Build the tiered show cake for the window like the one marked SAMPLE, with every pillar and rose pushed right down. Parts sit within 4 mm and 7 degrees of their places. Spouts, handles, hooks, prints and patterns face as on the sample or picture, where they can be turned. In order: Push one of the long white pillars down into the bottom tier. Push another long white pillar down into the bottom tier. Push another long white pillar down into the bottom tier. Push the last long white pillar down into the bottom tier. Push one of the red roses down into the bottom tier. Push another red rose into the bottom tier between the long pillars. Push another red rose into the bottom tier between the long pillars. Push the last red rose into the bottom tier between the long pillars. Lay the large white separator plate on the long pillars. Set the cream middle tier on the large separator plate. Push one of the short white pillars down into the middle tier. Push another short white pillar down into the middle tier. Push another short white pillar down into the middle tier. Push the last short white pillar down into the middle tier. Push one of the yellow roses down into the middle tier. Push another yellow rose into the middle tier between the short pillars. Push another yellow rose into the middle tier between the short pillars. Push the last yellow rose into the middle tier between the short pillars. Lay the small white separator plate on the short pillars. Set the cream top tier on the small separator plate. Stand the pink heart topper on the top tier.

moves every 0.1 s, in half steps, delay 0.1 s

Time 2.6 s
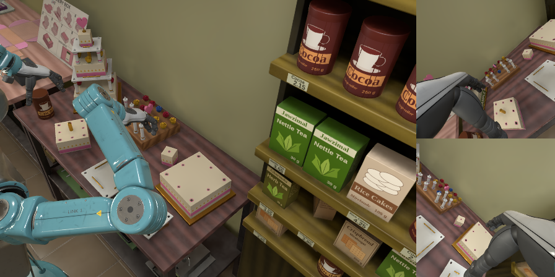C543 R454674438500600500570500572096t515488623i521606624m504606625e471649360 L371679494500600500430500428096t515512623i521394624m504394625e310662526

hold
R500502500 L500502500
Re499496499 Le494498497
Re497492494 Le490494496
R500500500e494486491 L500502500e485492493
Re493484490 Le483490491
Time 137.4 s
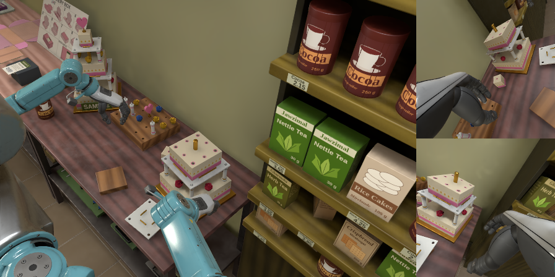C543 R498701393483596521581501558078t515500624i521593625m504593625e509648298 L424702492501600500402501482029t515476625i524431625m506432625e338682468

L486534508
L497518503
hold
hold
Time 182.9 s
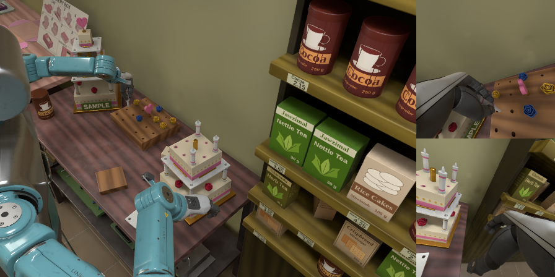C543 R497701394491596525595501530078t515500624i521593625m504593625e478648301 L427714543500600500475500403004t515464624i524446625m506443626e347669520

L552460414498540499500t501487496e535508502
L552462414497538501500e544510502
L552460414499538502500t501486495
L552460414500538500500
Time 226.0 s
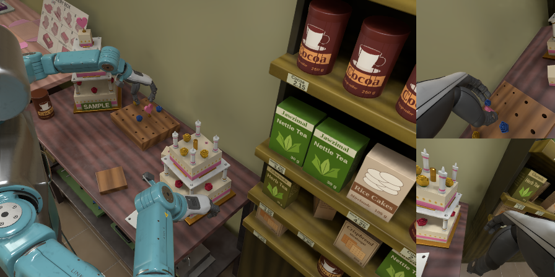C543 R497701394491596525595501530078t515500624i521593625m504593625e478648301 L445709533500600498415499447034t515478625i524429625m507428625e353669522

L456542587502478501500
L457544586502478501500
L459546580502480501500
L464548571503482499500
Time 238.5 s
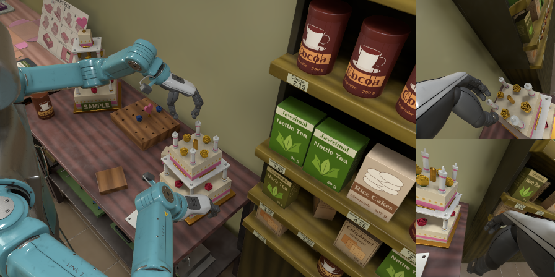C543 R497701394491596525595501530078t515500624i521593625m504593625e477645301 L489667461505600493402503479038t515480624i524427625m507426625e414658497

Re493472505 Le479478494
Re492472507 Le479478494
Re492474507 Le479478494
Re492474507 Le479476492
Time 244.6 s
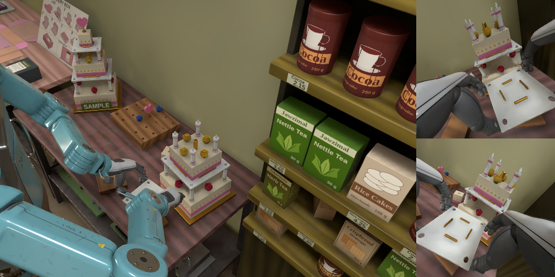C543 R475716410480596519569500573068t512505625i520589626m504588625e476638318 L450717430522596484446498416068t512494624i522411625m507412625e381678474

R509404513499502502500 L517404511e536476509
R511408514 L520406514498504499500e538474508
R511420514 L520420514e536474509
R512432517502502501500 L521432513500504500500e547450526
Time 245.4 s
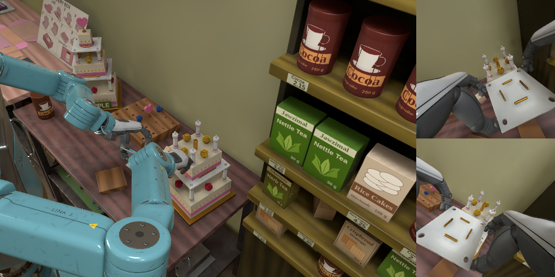C543 R481683416481596519571500570068t512506625i520589626m504589625e479618319 L457684437521596483442498418068t512494624i522411625m507412625e398660484

R546432546500506500500 L558432550500508500500e516452526
R553448554502508501500 L568446557498510499500e508456529
R560464559502510501500 L573464564498512499500e502462528
R564482564500510500500 L577482568498512499500e499470524
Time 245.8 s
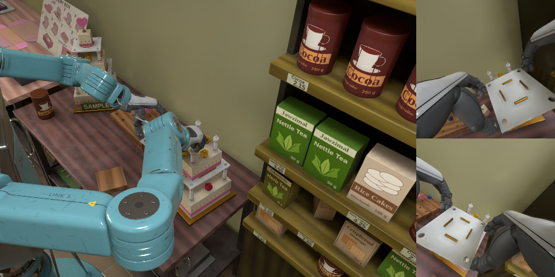C543 R493669426481596520576501565068t512506625i520589626m504589625e482609330 L470669449520596481437498422068t512494624i522411625m507412625e402648492

R564496564500510500500 L579496569501512498500e499476515
R553516554503508499500 L567516559501510498500e498488508
R539530542503506499500 L551530541e496508500
R520536526 L529536522499504497500e494520495
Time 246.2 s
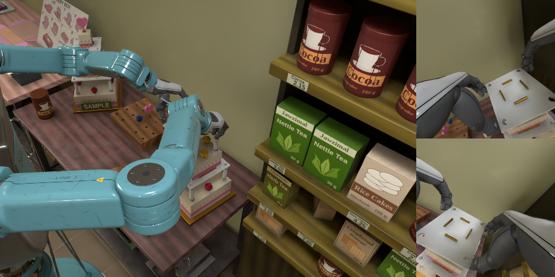C543 R505669437482596521580501560068t512506625i520589626m504589625e482610340 L484669461518596480432498427068t512494624i522411625m507412625e402645494

R507530513 L514530507
R497518505501500498500 L504516500
hold
hold
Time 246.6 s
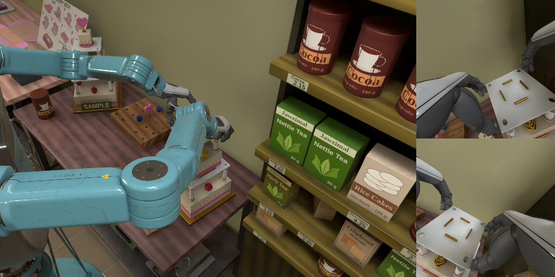C543 R508676440483596522581501559068t512506625i520589626m504589625e482614344 L488676464518596480431498428068t512494624i522411625m507412625e401648493

hold
R495504502500500500500 L500506496498502499500
R494508499498500499500 L499514493496502498500
R494514499 L500518496
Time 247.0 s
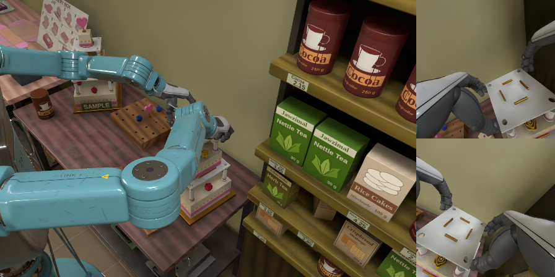C543 R508676440484596522581500558068t512506625i520588626m504589625e482614345 L487676464518596479431498428068t512494624i522411625m507412625e400648493

R495516502498500499500 L500516496
R496518503 L502516496
R496516503 L502514496
hold
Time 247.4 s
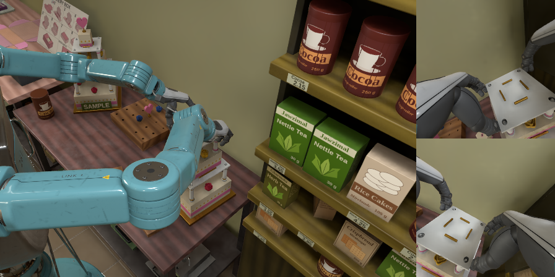C543 R508680439485597520582501558068t512506625i520588626m504589625e482616345 L487680464519596478431497428068t512494624i522411625m507412625e399651493

hold
hold
R502500496t503501500i501498500 L496502504i501501500m500501500
R507498490t503499500i501500500m500501500 L490500511t503500500i501500500m499500500
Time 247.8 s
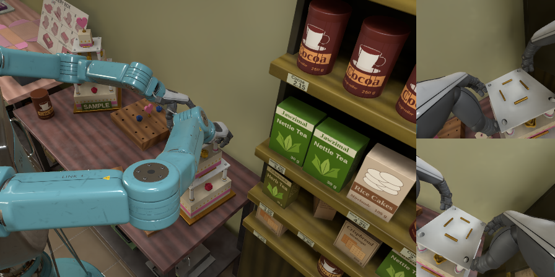C543 R508680439485597520582501558068t513506625i520588626m504589625e482616345 L487681464519596478430498428068t512494624i523411625m507412625e399651493

R509488487t502496500i501504500m500504500 L487486513t503502500i501498500m500498500
R510476485t500493500i500507500m500506500 L489474512500502500500t501504500i501497500m500496500
R503460477498502499500e500468478 L491478513503510499500
R495454462496504498500 L490494515506520501500
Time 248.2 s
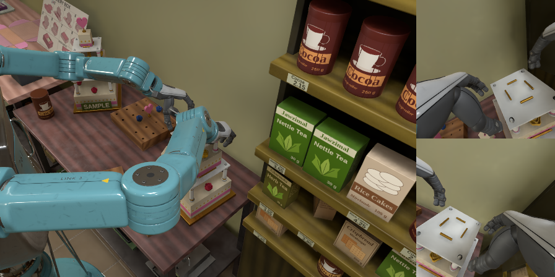C543 R509677436485597520581501558076t515501625i521593626m504593625e482615343 L485678466519596478429498429072t515496624i524409625m506409626e397650495

R486474439496508496500 L490520520508528502500i500499500
R482500417494510495500 L489544521508534502500
R476514405491512495500 L487556521509536500500
R475514402489514495500 L486558522509536500500
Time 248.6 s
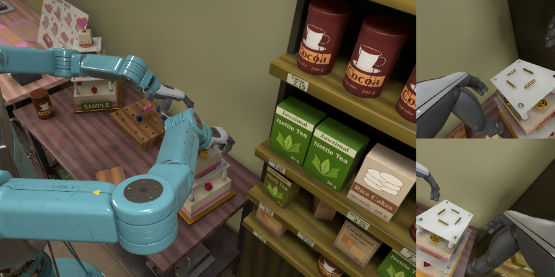C543 R507673422489598518585500553080t515499625i521594626m504594625e482610331 L483683471514597480416501446075t515498624i524408625m506408625e392650500

R479514400490514493500 L486558522510536503500
R484514398490512493500e478498424 L488558523510536503500e476500517
R498518398488512496500e475498429 L486558522509536500500e477498515
R510518400488514496500e473502435 L486556522509534500500
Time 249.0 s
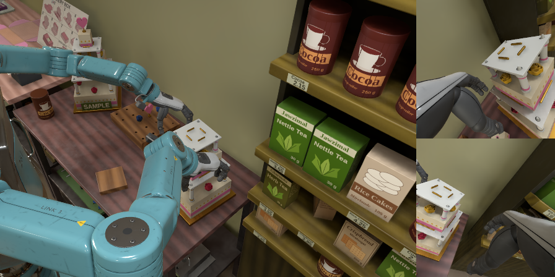C543 R503676400496599512590499544080t515499625i521594626m504594625e478610314 L480696475508598485404503470075t515498624i524408625m506408625e385651503

R522516404488514496500 L486556522508534502500
R532516406490514497500 L487558521508536502500
R536514415490512497500 L488558523511536501500
R534514425491510500500 L486558522511536501500
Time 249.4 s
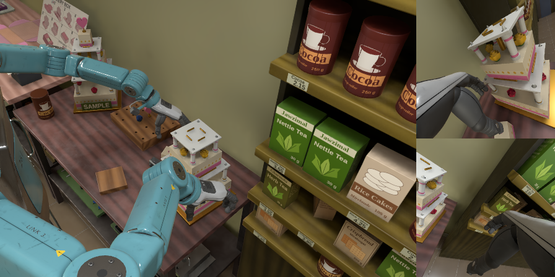C543 R508680380499600505594499535080t515499625i521594626m504594625e472612300 L477708480504599489400503496075t515498624i524408625m506408625e382652505

R526514444494508499500 L487556521508536502500
R517512462496506500500 L487556521508536502500
R509508482 L487556521511534501500
R503502495498502499500 L488556519509532500500
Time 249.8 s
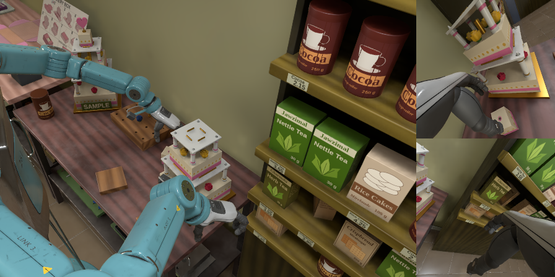C543 R513682369499600501595500530080t515499625i521594626m504594625e467613294 L474720485501600496403502522075t515498624i524408625m506408625e382652504

L491548513506522501500
L495538506504512500500
L498522504502506501500
hold
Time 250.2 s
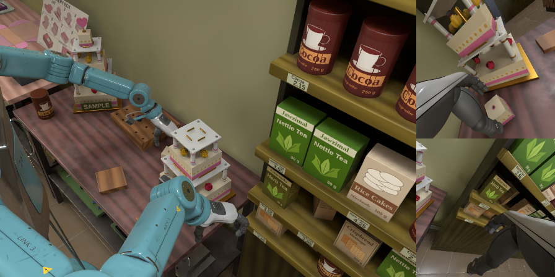C543 R513682368500600500596500530080t515499625i521594626m504594625e467613294 L472730488500600500407500536075t515498624i524408625m506408625e384655501

hold
hold
L498510499t500496500i500503500m500503500
L498522499t500494500i500505500m500505500
L501532498
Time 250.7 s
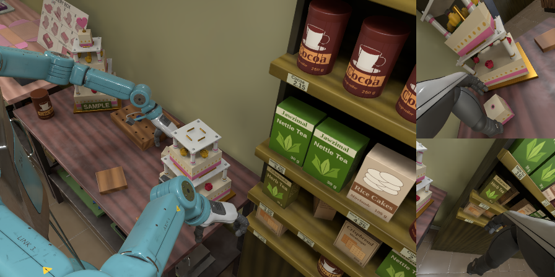C543 R513682369500600500596500530080t515499625i521594626m504594625e467613294 L472731488500600500407500536072t515497624i524410625m506409626e385657500

L501538498t500495500i500505500m500505500
L498536499t500498500i500501500m500501500
L500526500i500501500
L499514502t500499500i500501500m500501500
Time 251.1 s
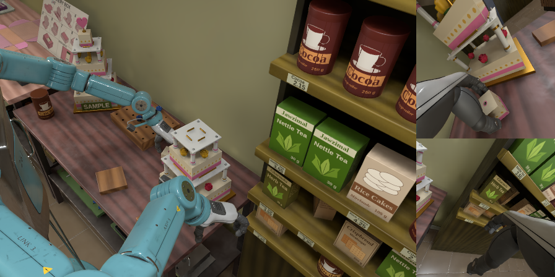C543 R513682369500600500596500530080t515499625i521594626m504594625e467613294 L472739488500600500407500536062t515491624i524414625m506414626e387660496

hold
L500500500t500498500m500501500
Lt500499500i500501500m500501500
Lt500497500i500503500m500503500
Lt500495500i500505500m500505500
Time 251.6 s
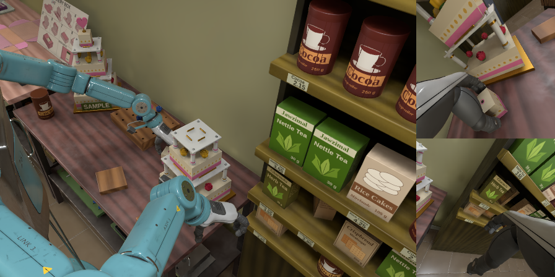C543 R513682369500600500596500530080t515499625i521594626m504594625e467613294 L472740488500600500407500536060t515490624i524415625m506415626e387660495

Li500505500m500505500
Lt500495500i500505500m500505500
Lt500496500i500505500m500505500
Lt500496500i500505500m500506500
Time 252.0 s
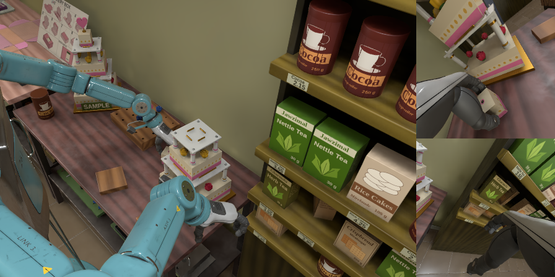C543 R513682369500600500596500530080t515499625i521594626m504594625e467613294 L472740488500600500407500536047t515484624i524422625m506422626e387660495

Lt500496500i500505500m500506500
Lt500496500i500505500m500506500
Lt500498500i500501500m500501499
Lt500493499i499502499m500502498
Lt501488498i499504499m500504498
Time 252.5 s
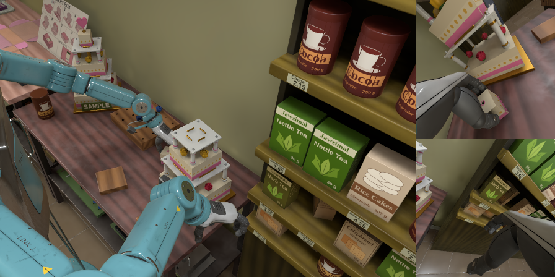C543 R513682369500600500596500530080t515499625i521594626m504594625e467613294 L472740488500600500407500536043t515484625i524426626m506426626e387660495

Lt501488498m500505499
Lt501488498i500506499m500506499
hold
Lm500507498
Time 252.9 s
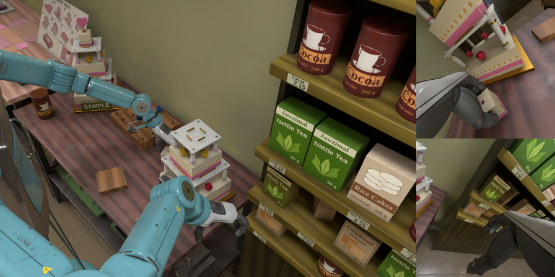C543 R513682369500600500596500530080t515499625i521594626m504594625e467613294 L472740488500600500407500536041t515482624i524425625m507425625e387660495

hold
L500496500
L500482500
L502464501e492478525
Re502494501 L502446501e488468532
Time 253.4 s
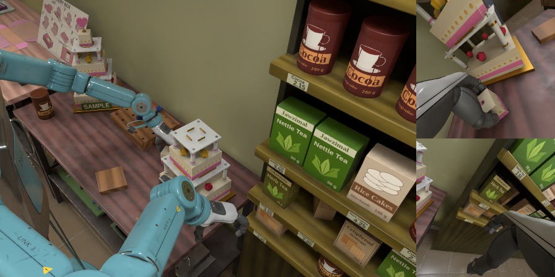C543 R513682369500600500596500530080t515499625i521594626m504594625e467614294 L472737488500600500407500536041t515482624i524426625m507425625e386658498

L500432500
L501424498500500500500
L502422496
L504420496500502500500
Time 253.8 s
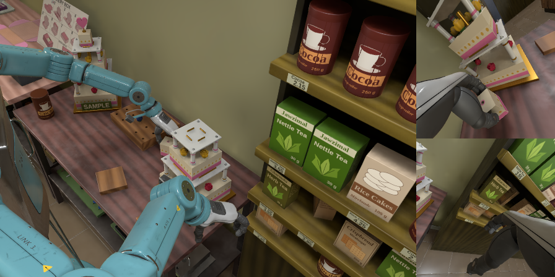C543 R513682369500600500596500530080t515499625i521594626m504594625e467613294 L472723487500600500407500536041t515482624i524426625m507425625e383651505

L503418495
L504416493500502500500
L506416492500504500500
L510418489500506500500e509460513
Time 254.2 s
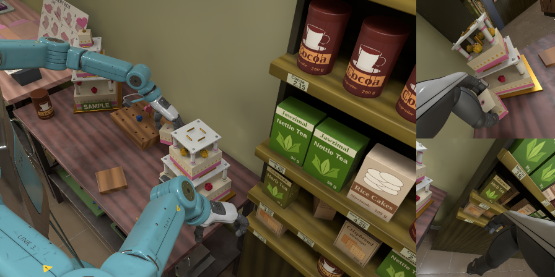C543 R513682369500600500596500530080t515499625i521594626m504594625e467613294 L473708486500600500407500537041t515482624i524426625m507425625e382646508

L511418488499506502500
L511416483499506502500
L514416478498508499500
L517416475500510500500
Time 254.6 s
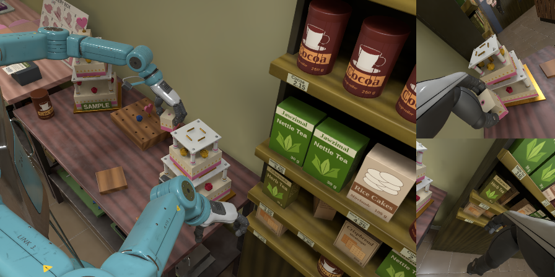C543 R513682369500600500596500530080t515499625i521594626m504594625e467613294 L475688483500600500409500542041t515482624i524426625m507425625e385636510

L522418471500512500500
L527422464500516500500
L531426457500518500500
L538432447500522500500
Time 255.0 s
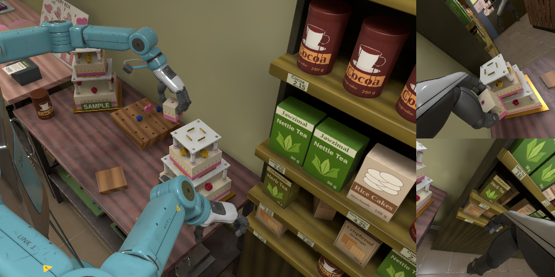C543 R513682369500600500596500530080t515499625i521594626m504594625e467613294 L480671476500600500414500551041t515482624i524426625m507425625e393630507

L542444439500524500500
L550460429500528500500e570470446
L552476423500530500500e572474433
L550500427500530500500
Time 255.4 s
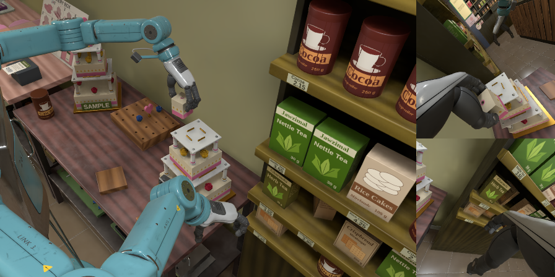C543 R513682369500600500596500530080t515499625i521594626m504594625e468613294 L488661465500600500423500564041t515482624i524426625m507425625e404625500

L542520439500526500500
L525536463500516500500
L509538487
L501524498
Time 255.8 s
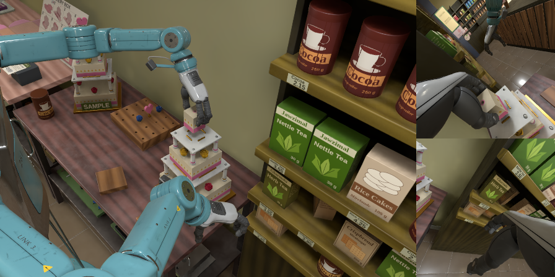C543 R513682368500600500596500530080t515499625i521594626m504594625e467613294 L497664452499600500436499577041t515482624i524426625m507425625e415625486

L500508500
hold
L500500500
hold
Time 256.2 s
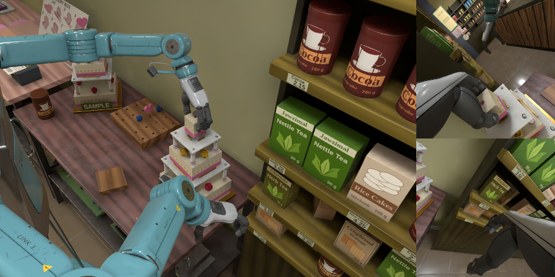C543 R513682368500600500596500530080t515499625i521594626m504594625e467613294 L497667452500600500436500577041t515482624i524426625m507425625e415626485

L502506501498500499500
L503512499499500497500
L501514498499500497500
L501512498
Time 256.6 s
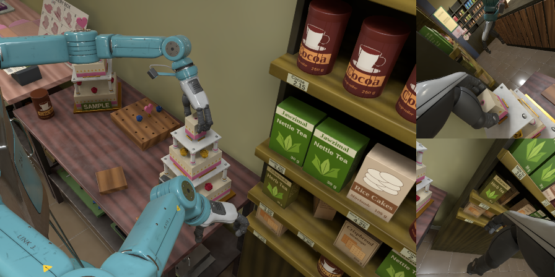C543 R513682369500600500596500530080t515499625i521594626m504594625e467613294 L498669451501600500436501577041t515482624i524426625m507425625e415627485

R500500500 L500512500
L500510500
hold
L500502500
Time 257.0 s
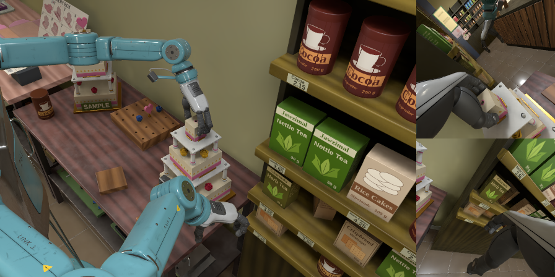C543 R513682368500600500596500530080t515499625i521594626m504594625e467613294 L498671451501600500436501577041t515482624i524426625m507425625e415629485

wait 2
Lt500494500i500503500m500503500
Lt500501500i500501500m500501500
Li500499500m500499500
Lt500501500i500498500m500498500
Lt500502500i500497500m500497500
Lt500503500i500497500m500497500
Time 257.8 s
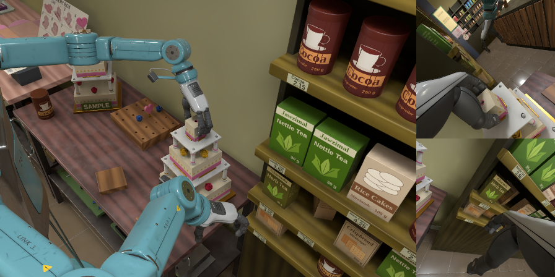C543 R513682369500600500596500530080t515499625i521594626m504594625e467613294 L498671451501600500436501577045t515484624i524424625m507424625e415629485

Lt500506500i500494500m500494500
Lt500504500
Lt500503500
hold
